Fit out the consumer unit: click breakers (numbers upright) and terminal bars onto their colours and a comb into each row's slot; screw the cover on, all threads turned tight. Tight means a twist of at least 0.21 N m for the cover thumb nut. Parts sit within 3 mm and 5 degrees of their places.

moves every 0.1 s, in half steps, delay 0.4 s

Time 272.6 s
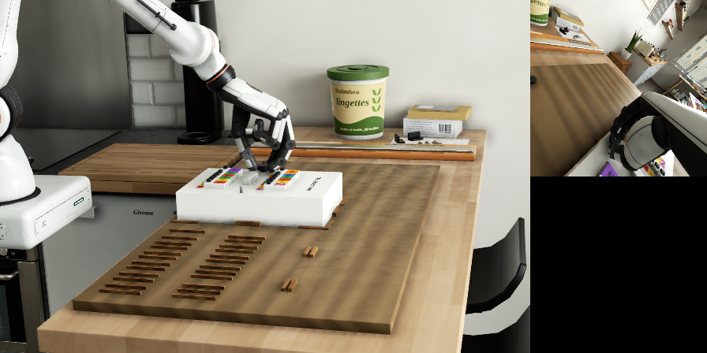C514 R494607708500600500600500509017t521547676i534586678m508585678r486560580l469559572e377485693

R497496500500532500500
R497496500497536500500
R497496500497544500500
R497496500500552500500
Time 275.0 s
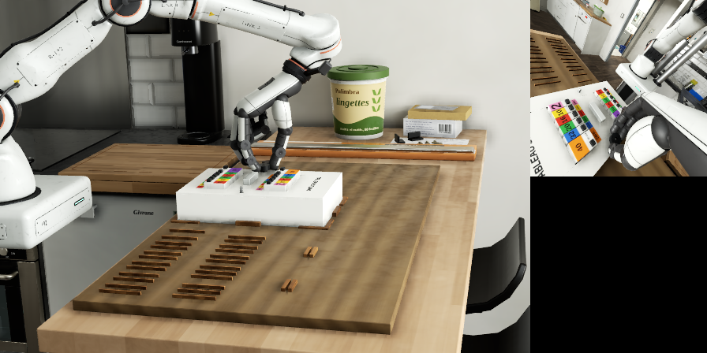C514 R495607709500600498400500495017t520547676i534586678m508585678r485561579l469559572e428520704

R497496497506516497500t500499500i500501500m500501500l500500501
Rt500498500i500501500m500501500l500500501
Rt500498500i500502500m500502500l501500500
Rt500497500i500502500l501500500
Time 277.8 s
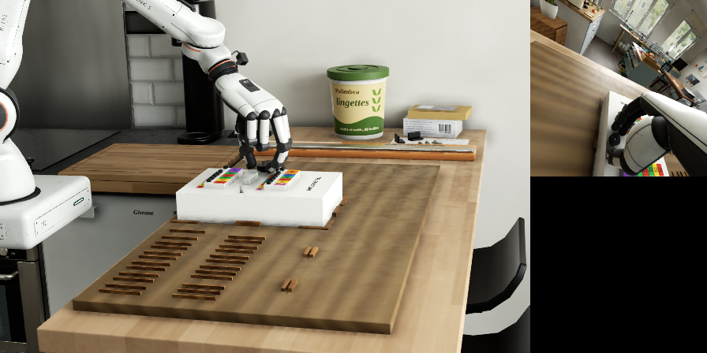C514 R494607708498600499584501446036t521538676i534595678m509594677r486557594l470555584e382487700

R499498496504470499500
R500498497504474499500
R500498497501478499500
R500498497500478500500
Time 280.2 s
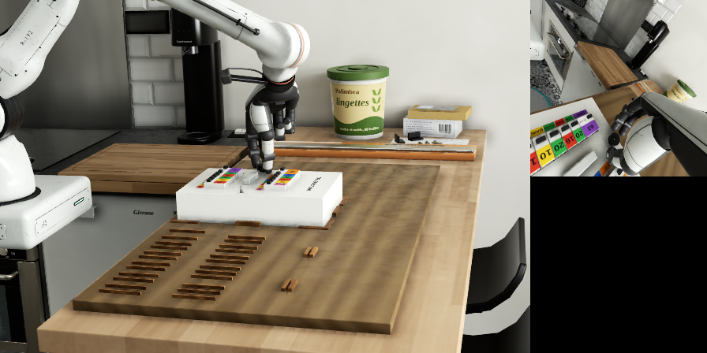C514 R496606708502600501471500596034t521539676i534594678m509594678r486557594l470555584e412502686

Rt500504500i500499499m500495500
R497500497497504500500t501500500i499497499m500499500
R497500497499528499500t501505499i499495499m500498499r500500498l500500499
R497498497500558500500t501510497i498492498m500495497r500500496l500501497
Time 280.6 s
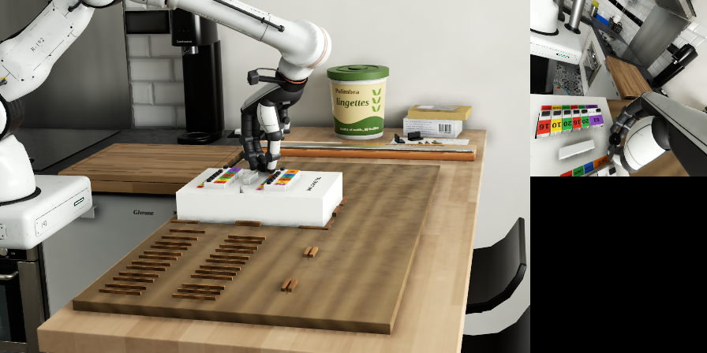C514 R495606708500600501447499585022t521544676i534587679m509588678r486557594l470555584e420509688

R497498494500582500500t501515496i498491498m500493497r500500496l501501496
R496498496500598497500t502514496r500500496l501501496
R496498496499602496500r500500496l501501497
R496498496499600496500r500500496l501501497
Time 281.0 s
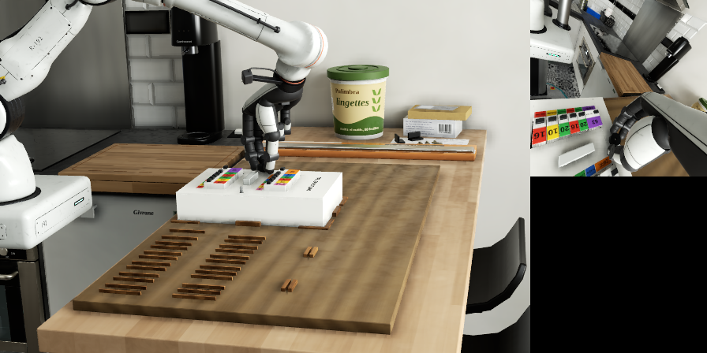C514 R495607709500600500460500592020t521544677i534585678m509586678r486557593l470555584e419508688

R496498496499596496500r500501496l500501497
R493498495499588496500r500501496l500501497
R494498497499580496500
R494498497499566496500i499492497r500501496l500501497
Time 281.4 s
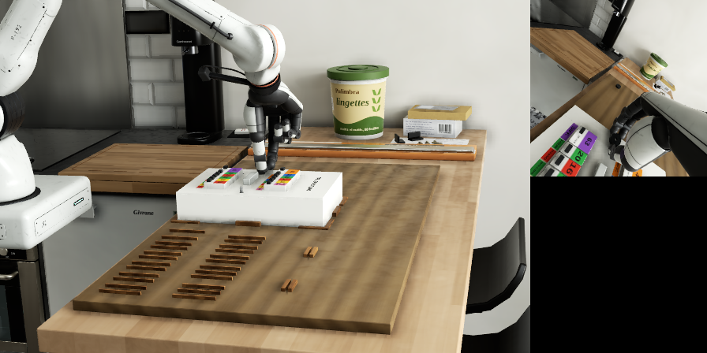C514 R495607708498600500539501592019t520545676i534584679m509586678r486557587l470557578e399493687

R494498497497554497500
R494498497497546497500
R494498497497540497500t503513496m499493497r499502498l500501498
R496496498497534500500
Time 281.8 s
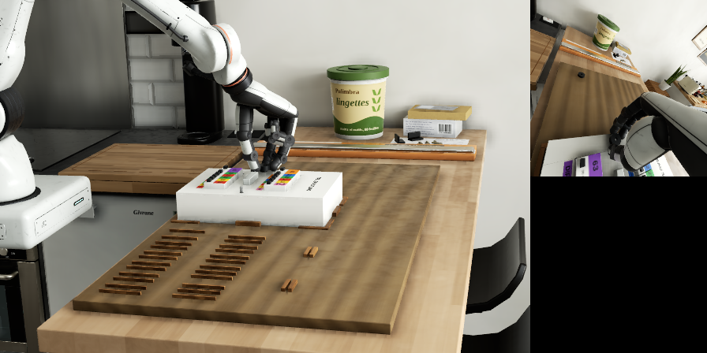C514 R495607708499600501581500558019t520546676i534585679m509586678r486558584l470558575e387488690

R496496498497528500500
R497498497499526499500r500502499
R496496498499524499500
R496496498497522500500
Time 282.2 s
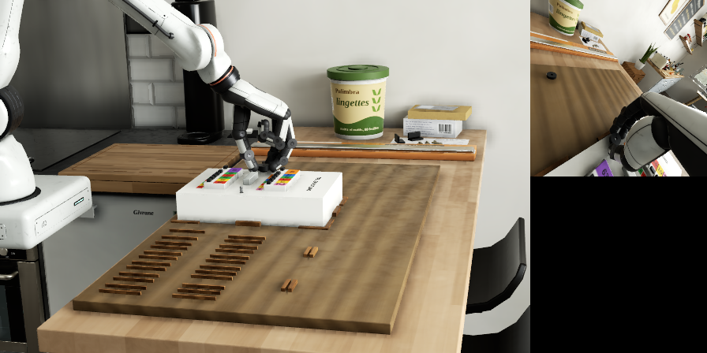C514 R494607708500600501596500528018t520546676i535585678m509586678r486559580l469559573e379486692

R497498497499522501500
R496498498500524500500
R496498498500526500500
R496498498499528501500t504512497
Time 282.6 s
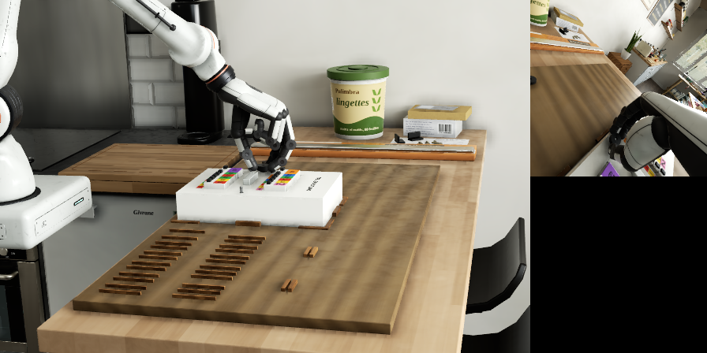C514 R494607708500600501600500509018t520546676i535585678m508586678r486561579l469560572e377485693

R496498498499532501500
R497498500499534501500
R497498500499542501500
R497498500497554500500
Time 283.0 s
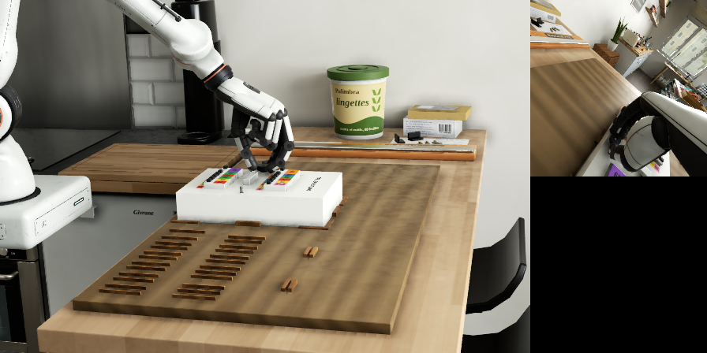C514 R494607708500600501599500487018t520547676i535585678m508586678r486561579l469560572e376485695

R497498500497568500500
R497498500499582501500
R497498500500586500500
R499498501499582501500
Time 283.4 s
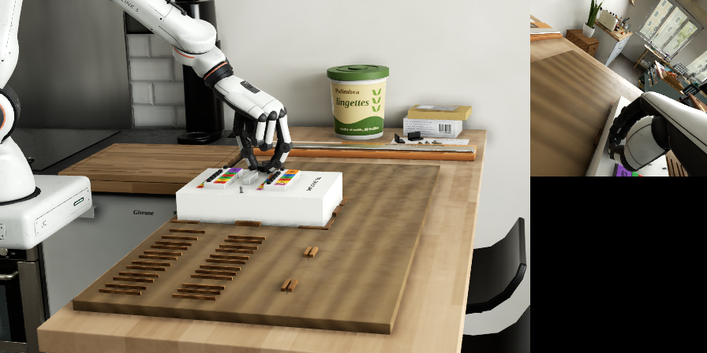C514 R494607708500600501592500461018t521546676i535585678m508586678r486561579l469560572e377485696

R499498501499578501500
R499498501500576503500
R497498500500576503500
R497498500500576503500
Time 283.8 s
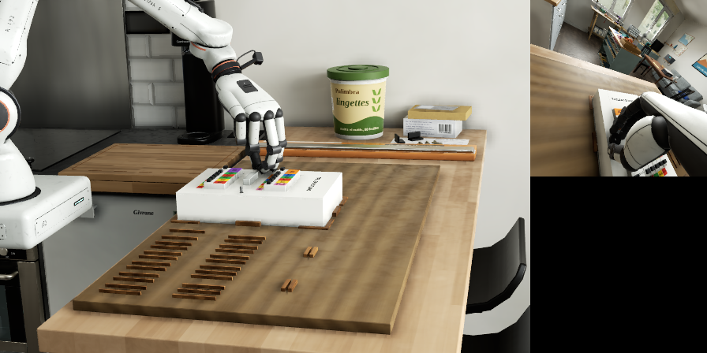C514 R494607708501600500547500412018t521546676i535584678m508585677r486561579l469560572e390490704

R499498501501580501500
R500498500501586501500
R499498499501592501500
R499498499501600501500
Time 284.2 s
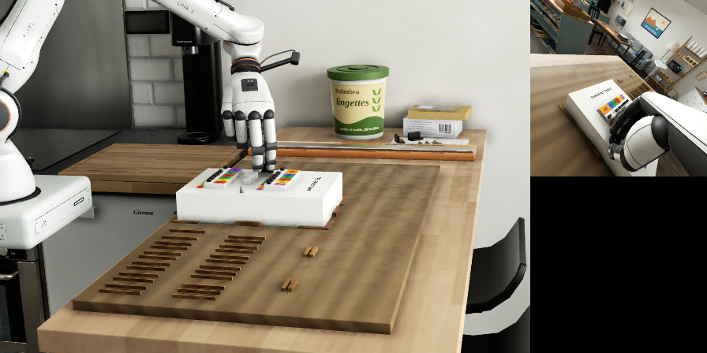C514 R494607709501600500499500400018t521546676i535584678m508585677r486561579l469560572e400496709

R499498499503608500500
R499498499503612500500
R500498497504608499500
R500498497504604499500
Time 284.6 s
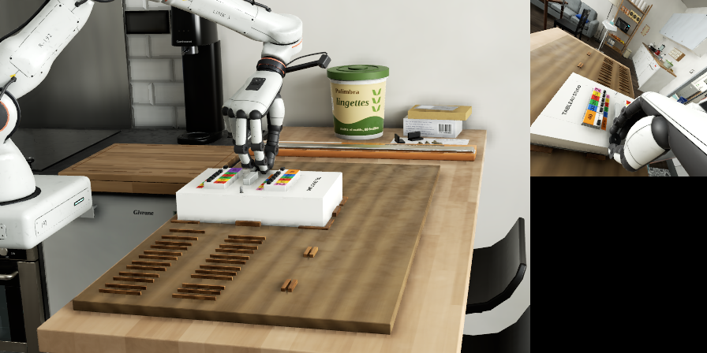C514 R495607709501600499436500423018t521546676i534584678m508585677r486561579l469560572e415508711

R499498496504598499500
R499498496504586499500
R499496499506566497500t503508498i499496499m500496499
R499496499506538497500t501501500i500499500m500499500
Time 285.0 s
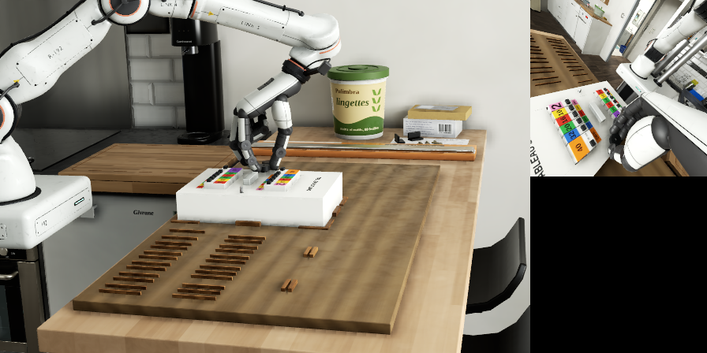C514 R495607709501600498400501494018t520546676i534584678m508586677r486561579l469560572e428519704

R499498499504516499500t500499500i500501500m500501500
R499498499t500498500i500502500m500501500
Rt500498500i500502500m500502500
Rt500497500i500503500m500502500
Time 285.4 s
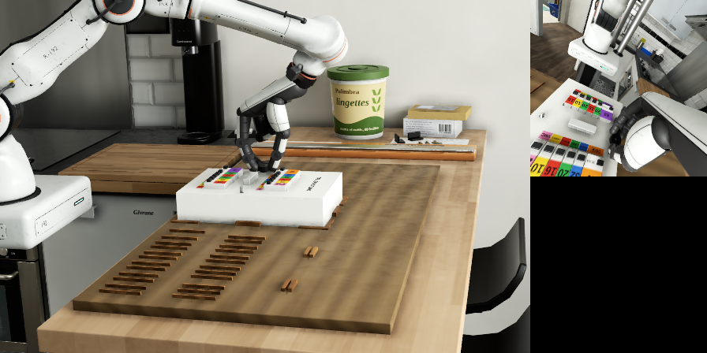C514 R495607709499600498414500551018t520546676i535584678m508586678r486561579l469560572e427517695

Rt501493500i500510499m500507499r500498503l501498503
R497498500501496499500t501495500i499511499m501508499r500496505l500498505
R497496500501470499500i499508500m501505500r500497510l501497509
R497496500500442500500i499501501l500499506
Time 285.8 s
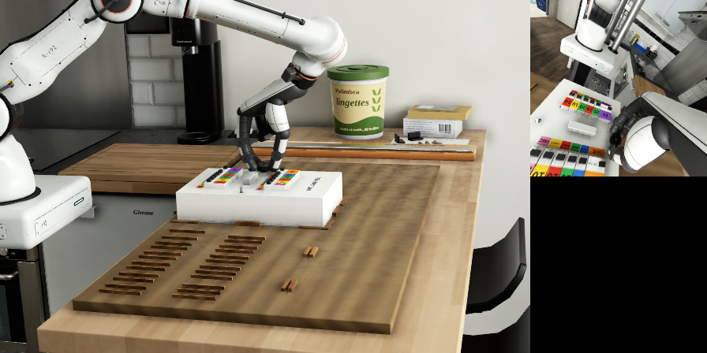C514 R495607708499600499415500553022t520544676i535586678m508589678r486561579l469560572e427517694

R499498501500422500500r500499505l500500504
R499498501499408501500r500500503l500500502
R497498503499402501500t501499500r500500503l501500502
R496500504499396501500r500500503l501500502
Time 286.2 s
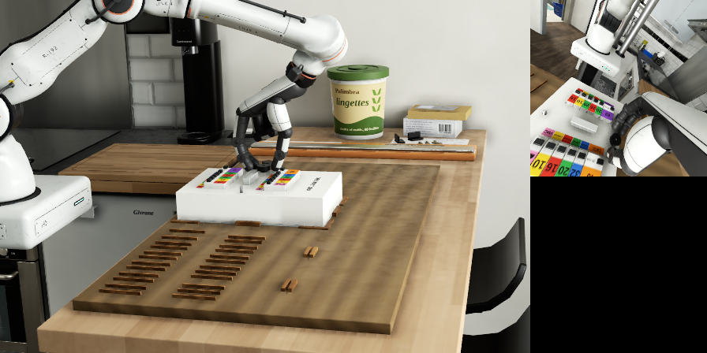C514 R495606708500600500408500539037t521539676i534597678m509596677r486558587l469557579e427518695

R496498501497390500500l501500502
R494496500497388500500l500499502
R494496500497390500500r500500501
R496496501497394500500l500499501
